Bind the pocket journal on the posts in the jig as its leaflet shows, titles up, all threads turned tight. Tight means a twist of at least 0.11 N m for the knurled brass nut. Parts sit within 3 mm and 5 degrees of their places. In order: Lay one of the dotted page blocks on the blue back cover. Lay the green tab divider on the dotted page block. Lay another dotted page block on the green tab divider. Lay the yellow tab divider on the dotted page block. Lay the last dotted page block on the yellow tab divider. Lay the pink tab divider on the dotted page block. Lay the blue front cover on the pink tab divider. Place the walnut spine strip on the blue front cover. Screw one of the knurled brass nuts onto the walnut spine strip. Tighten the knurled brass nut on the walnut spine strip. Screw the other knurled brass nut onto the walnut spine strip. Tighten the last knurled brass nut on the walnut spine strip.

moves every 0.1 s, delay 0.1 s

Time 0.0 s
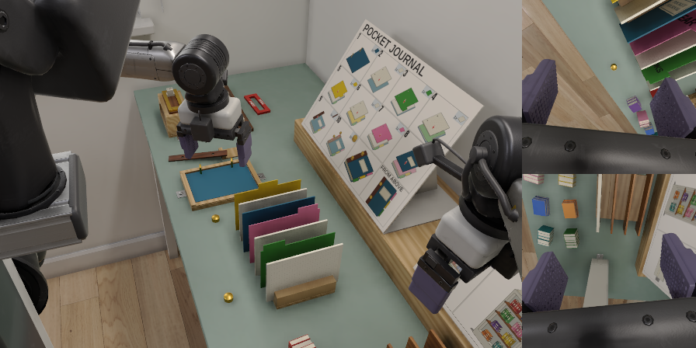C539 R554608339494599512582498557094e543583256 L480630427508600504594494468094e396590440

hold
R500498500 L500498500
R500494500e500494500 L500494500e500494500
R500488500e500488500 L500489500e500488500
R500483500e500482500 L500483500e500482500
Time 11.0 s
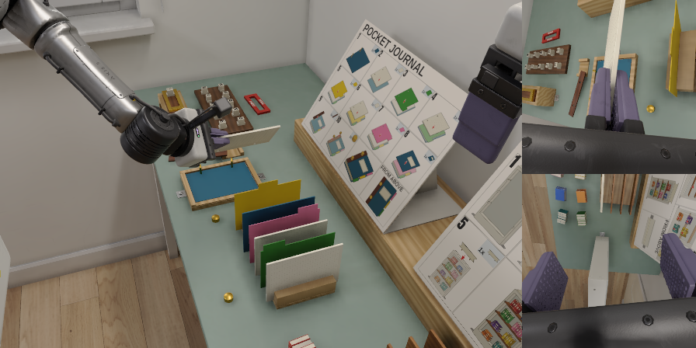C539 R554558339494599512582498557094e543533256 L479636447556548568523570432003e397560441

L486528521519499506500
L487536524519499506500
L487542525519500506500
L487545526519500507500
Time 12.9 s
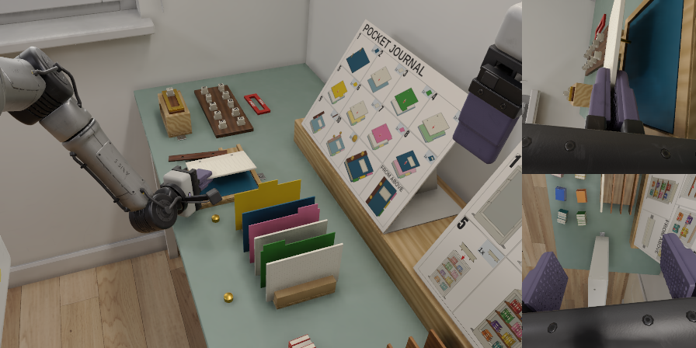C539 R554558339494599512582498557094e543533256 L468675469549514586507598480003e404598432

L500505500
L499505500
L499505500
L500505500
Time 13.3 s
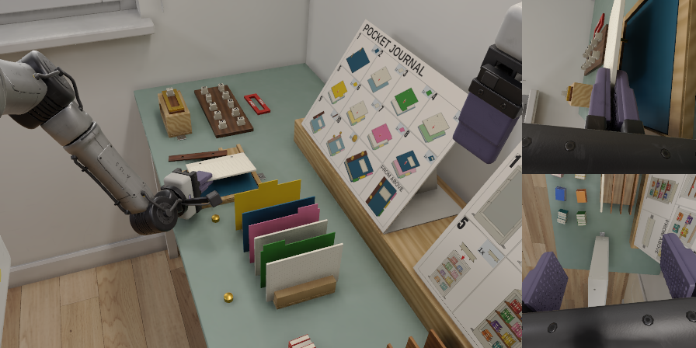C539 R554558339494599512582498557094e543533256 L467677470549514586507598480003e405599431

L500505500
L500505500
L500505500
L500504500
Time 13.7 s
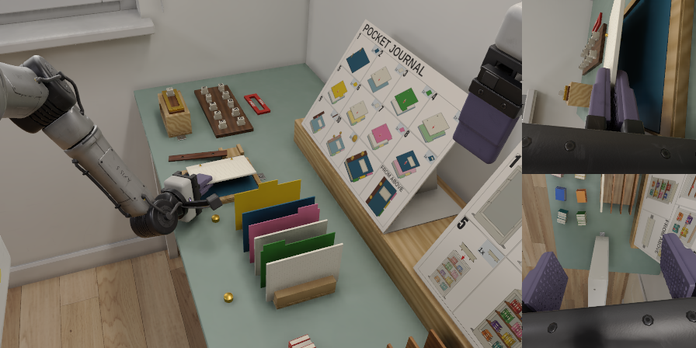C539 R554558339494599512582498557094e543533256 L467679470549514586507598480003e405601430

hold
hold
hold
L500500500500501500521
hold
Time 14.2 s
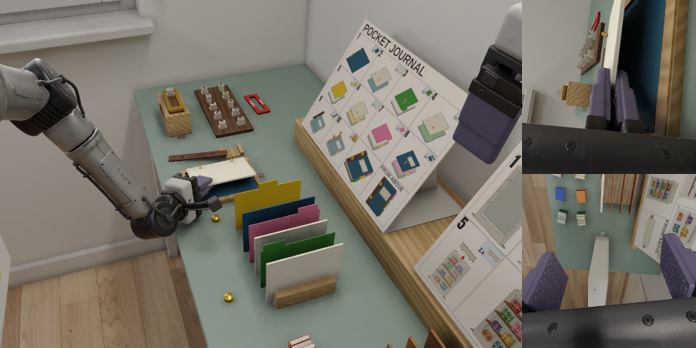C539 R554558339494599512582498557094e543533256 L468679469549514586507598480003e405601430

hold
hold
hold
hold
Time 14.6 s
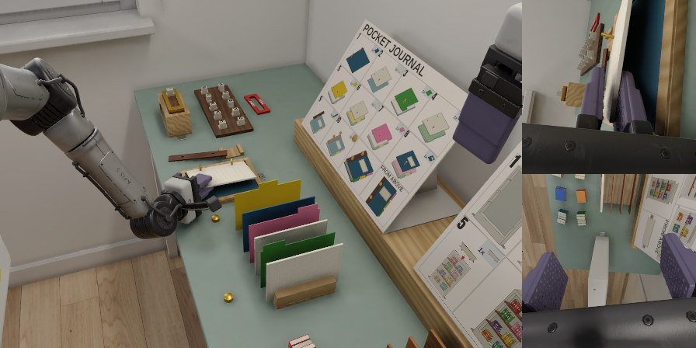C539 R554558339494599512582498557094e543533256 L467679470550514586507598480018e405601430

hold
hold
L498500496
L493500488
L488500480
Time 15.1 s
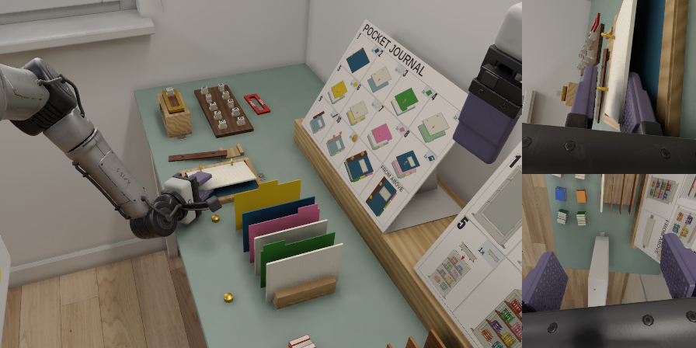C539 R554558339494599512582498557094e543533256 L467679469550514586507598480024e405601430

L485500475
L487496474498500499500
L492488474494500498500
L499482475489499496500
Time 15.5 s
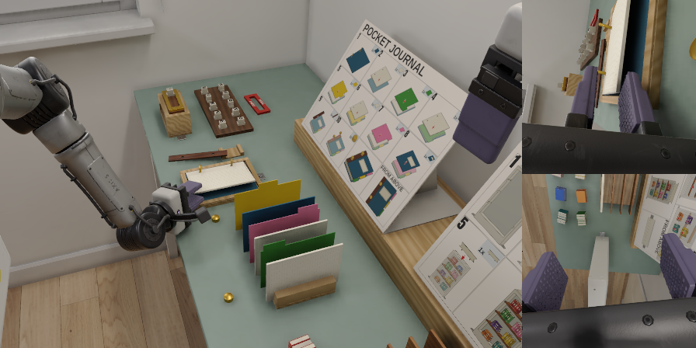C539 R554558339494599512582498557094e543533256 L462678458550515585507597478024e401598431

L506478476484499495500
L511480476482500494500
L515485474482501494500
L518490472482500493500
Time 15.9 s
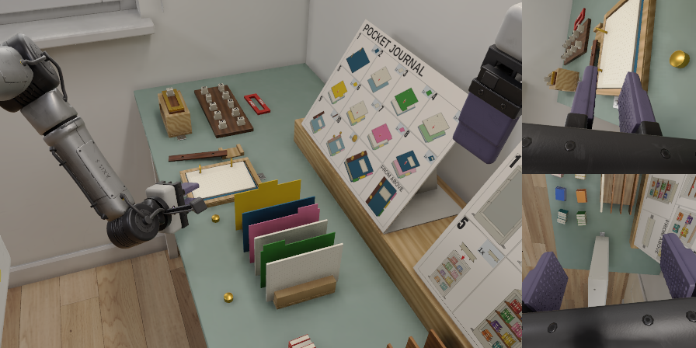C539 R554558339494599512582498557094e543533256 L464670448551530580514589457024e399590435

L520493471482500493500
L520494470482500494497
L520494470481500494497
L520494470481500494500
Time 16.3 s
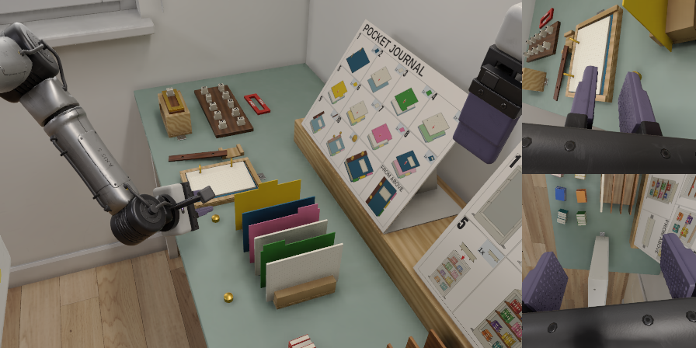C539 R554558339494599512582498557094e543533256 L471668438554543572521576439024e399588435

L520494471482500494500
L520494470482500493500
L520493469482501493500
L519493469482501494500
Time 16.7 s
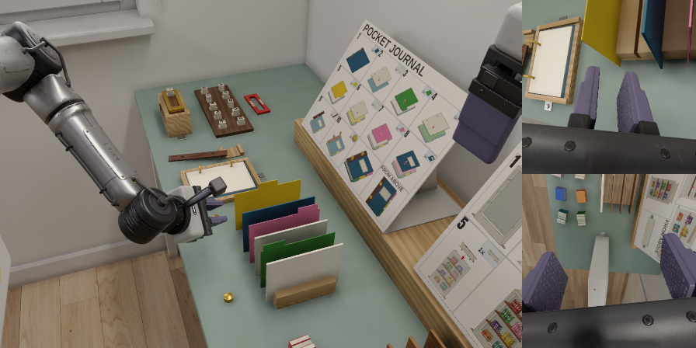C539 R554558339494599512582498557094e543533256 L480665424559557557528552419021e401589435

L520493470482500494500
L520493470481500494500
L520493469481500494500
L519492470482500494500
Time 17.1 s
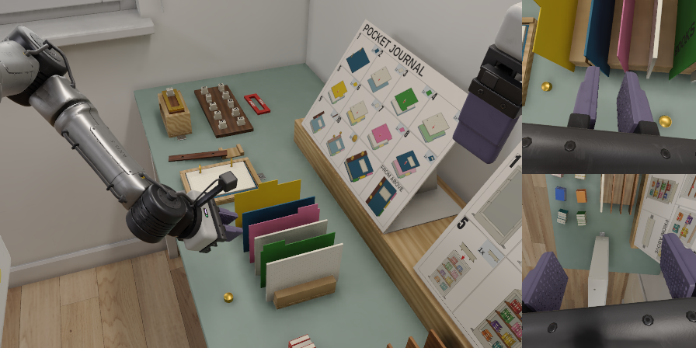C539 R554558339494599512582498557094e543533256 L488662411564565541531527409021e403591435

L519493471483500494500
L515494476486500495500
L511496483490500496500
L507498490494500497500
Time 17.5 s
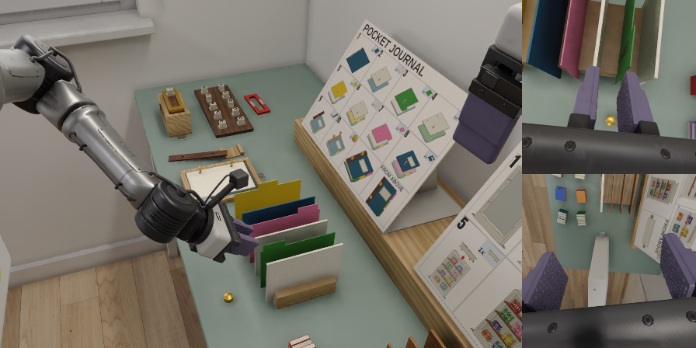C539 R554558339494599512582498557094e543533256 L495659400569567527533504406021e405594434

L503499496497500499500
hold
hold
L500500500
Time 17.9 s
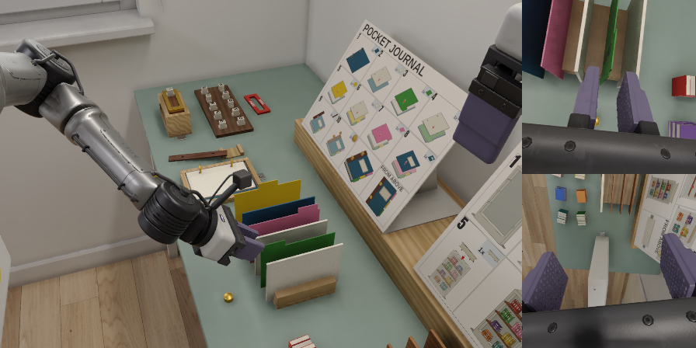C539 R554558339494599512582498557094e543533256 L496659399570567524533500405021e405595434

L503503501
L509508503e507505499
L515514505
L520518506
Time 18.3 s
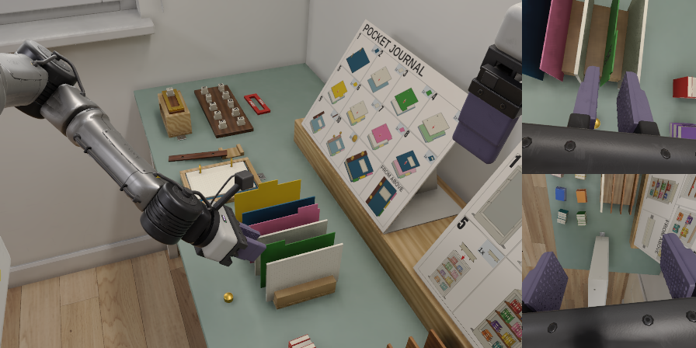C539 R554558339494599512582498557094e543533256 L499661399570567524532500405021e408597433

L519519506
L516516505
L511510504
hold
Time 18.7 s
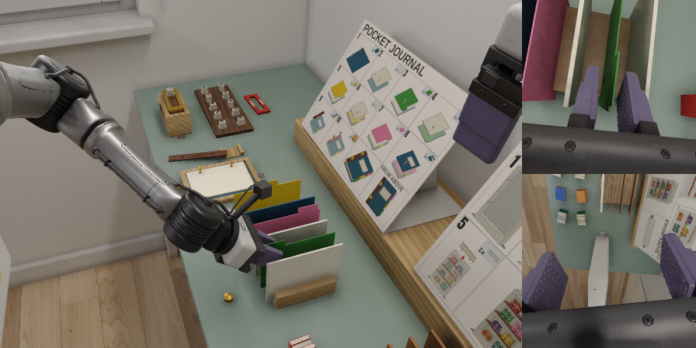C539 R554558339494599512582498557094e543533256 L506668402570567524533500405021e412602431

hold
hold
L500500500500500500479
hold
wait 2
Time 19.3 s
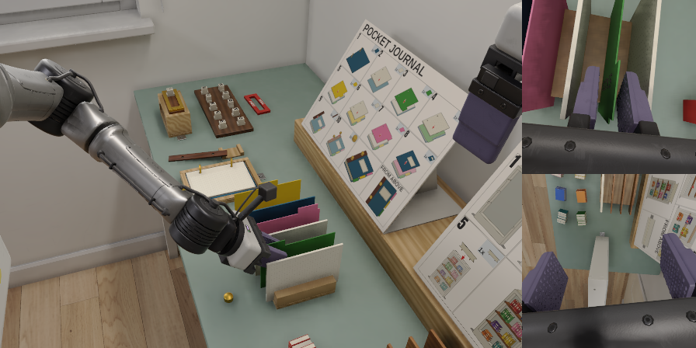C539 R554558339494599512582498557094e543533256 L507668402570567524533500405021e412602430

hold
hold
hold
hold
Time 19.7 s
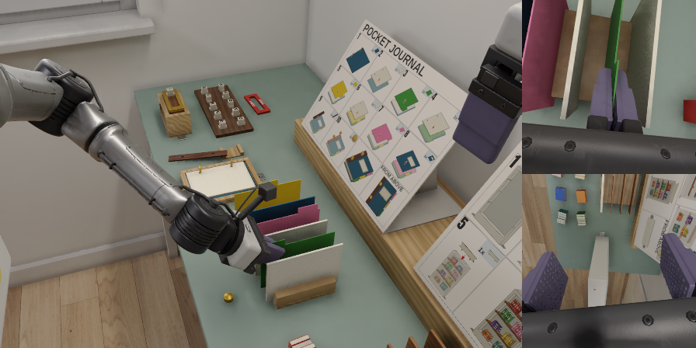C539 R554558339494599512582498557094e543533256 L507668402570567524533500405001e412602430

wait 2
L500492499
L500482499
L500468500
L501459500
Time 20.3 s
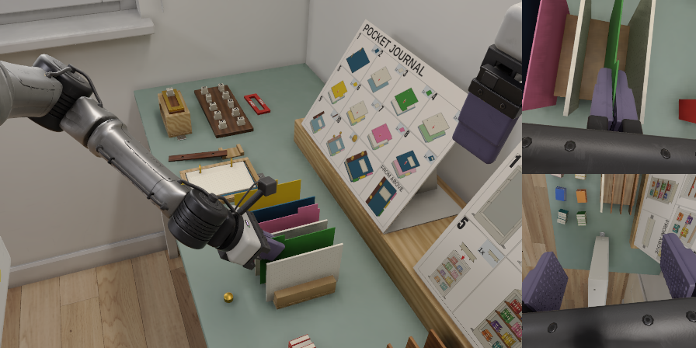C539 R554558339494599512582498557094e543533256 L506662402570567524533500405001e412599432

L500456500
L500458500
L500467500
L501477500
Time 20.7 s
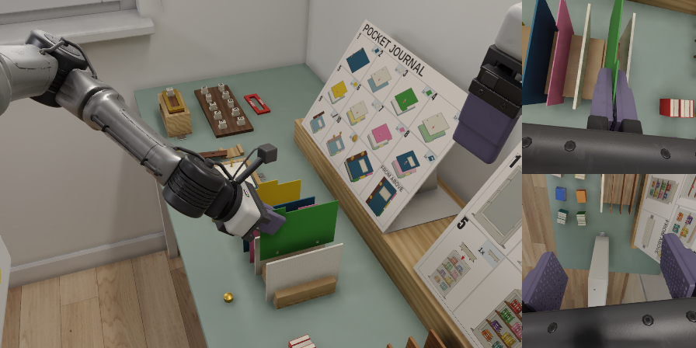C539 R554558339494599512582498557094e543533256 L506645402570567524533500405001e411590437

L500489500
hold
hold
hold
L501489500
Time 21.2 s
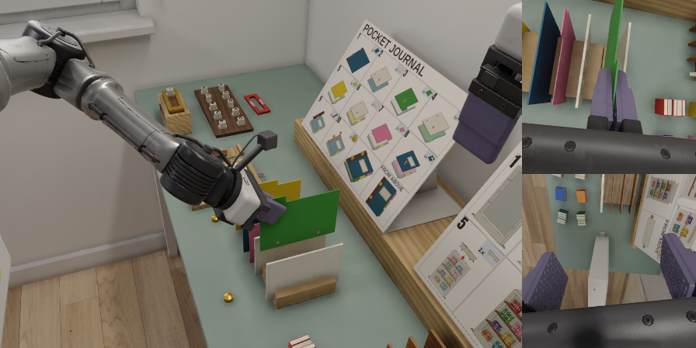C539 R554558339494599512582498557094e543533256 L506642402570567524533500405001e411588437

L499479501501500500500
L494473509505500501500
L487476518511500504500
L482485526516500505500
